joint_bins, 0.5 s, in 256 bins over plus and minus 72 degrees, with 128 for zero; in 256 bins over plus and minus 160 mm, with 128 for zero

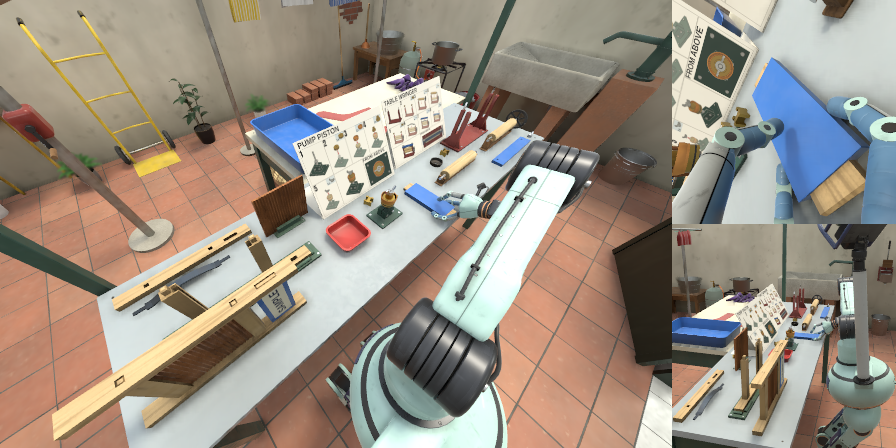R joints 84 64 83 83 71 34, 233 -568 858, 89 0 -46, -46 -1 -89, 63, tips 0 -9 147, 47 27 147, -48 27 147. Torso joints 277. Base. Head -41 52. Camera 29 161 1520, 47 -40 -79, -65 -76 0

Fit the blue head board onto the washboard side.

128 128 128 128 128 128 68 128 143 117 103 113 122 153 113 122 128 128 128 128 128 128
